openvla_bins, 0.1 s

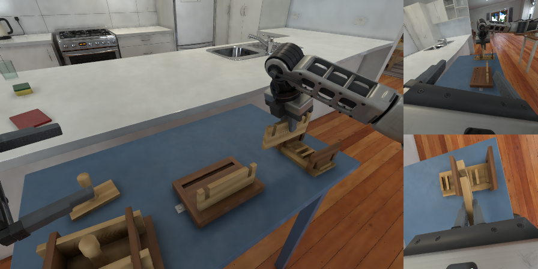R 252 -25 564, 37 62 70, 51 49 -71, 12. L -192 37 279, 72 -34 60, 62 71 -35, 110. Base. Camera 446, 0 -82 -57

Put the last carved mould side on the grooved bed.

110 131 123 127 126 128 0 128 128 128 128 128 128 255 128 128 128
